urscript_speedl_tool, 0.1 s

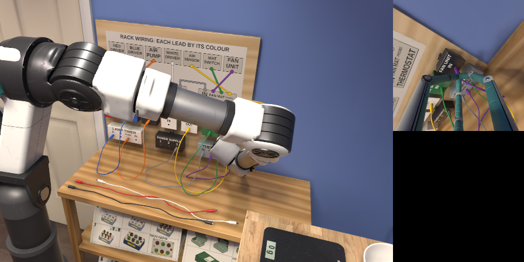R 165 681 1114, 18 42 89, -9 91 -41, 0, tips 0 -3 197, 5 3 198, -3 3 200. Base. Camera 1629, 2 50 87, 100 -4 0

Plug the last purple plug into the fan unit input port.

speedl(in_tool([0.000, 0.000, 0.000, 0.00, 0.00, 0.00]), a=5)
rq_move(179)
set_thumb([0.000, 0.000, 0.000])
set_index([0.000, 0.000, 0.000])
set_middle([0.000, 0.000, 0.000])
set_base([0.000, 0.000, 0.00])
